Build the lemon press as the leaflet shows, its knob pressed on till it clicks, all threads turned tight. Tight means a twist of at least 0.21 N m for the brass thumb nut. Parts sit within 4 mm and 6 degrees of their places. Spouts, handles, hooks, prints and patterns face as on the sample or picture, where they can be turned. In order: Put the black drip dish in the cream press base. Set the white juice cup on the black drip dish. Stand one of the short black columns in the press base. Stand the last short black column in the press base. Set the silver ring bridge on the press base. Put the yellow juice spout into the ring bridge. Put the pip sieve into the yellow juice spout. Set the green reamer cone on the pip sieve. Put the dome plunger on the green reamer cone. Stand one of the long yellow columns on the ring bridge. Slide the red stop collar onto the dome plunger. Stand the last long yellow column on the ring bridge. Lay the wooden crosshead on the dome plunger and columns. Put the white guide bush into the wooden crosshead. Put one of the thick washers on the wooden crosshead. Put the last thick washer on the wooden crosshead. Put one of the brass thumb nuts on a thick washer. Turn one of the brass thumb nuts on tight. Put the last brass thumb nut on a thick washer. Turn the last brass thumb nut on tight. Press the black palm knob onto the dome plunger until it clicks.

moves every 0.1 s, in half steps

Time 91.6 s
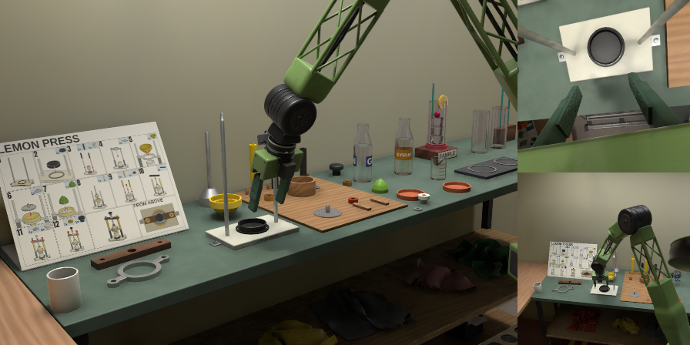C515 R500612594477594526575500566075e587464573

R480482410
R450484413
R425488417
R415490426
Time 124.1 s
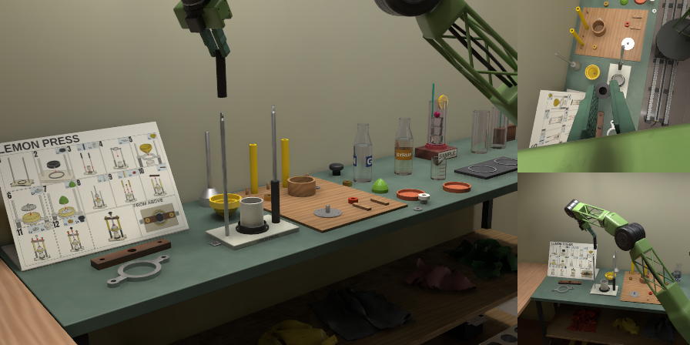C515 R478528604528584547586500448020e574491580

hold
hold
hold
hold
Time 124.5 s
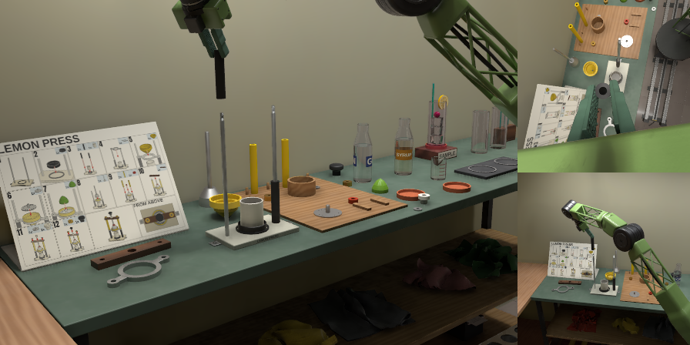C515 R478528602528584547586500449020e575491578

hold
R500508502
R500514502
R500518502
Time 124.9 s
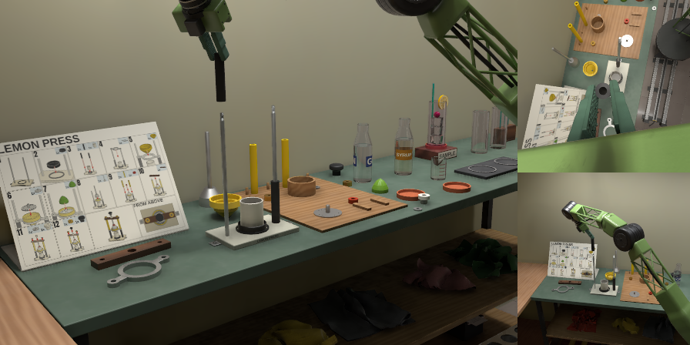C515 R478530602528584547586500449020e575491578

R500516502
hold
R500502500
hold
hold
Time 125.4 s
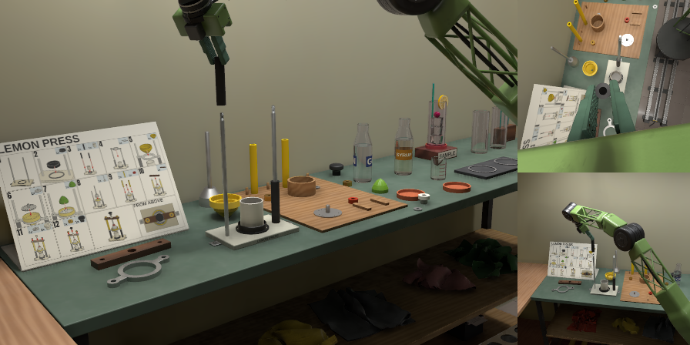C515 R478532602528584547586500449020e575491578

hold
hold
hold
R502500502
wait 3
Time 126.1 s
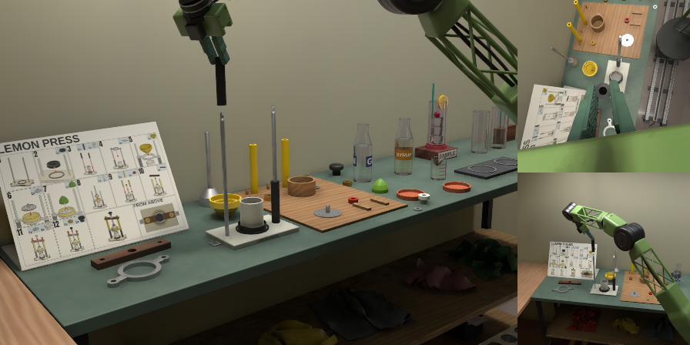C515 R478532603528584547586500449020e575490579

R498510498
R498520498
R498522500
R500518500
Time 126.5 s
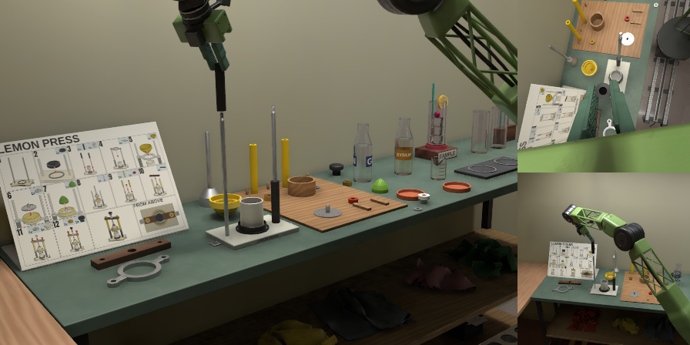C515 R478535603528584547586500449020e575491579

R500518500
R500520500
R500526500
R500534500
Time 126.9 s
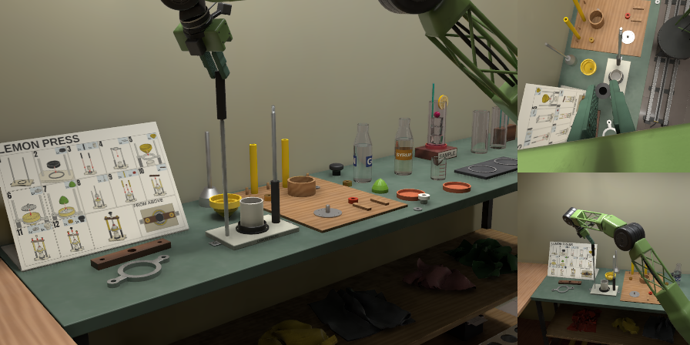C515 R478540603528584547586500449020e576490579

R500552500
R500568500
R500584500
R500594500
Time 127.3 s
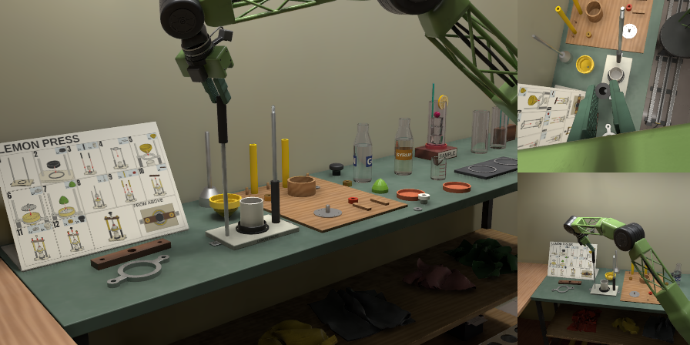C515 R478556603528584547586500449020e575491579

R500600500
R500600498
R500600498
R500602500
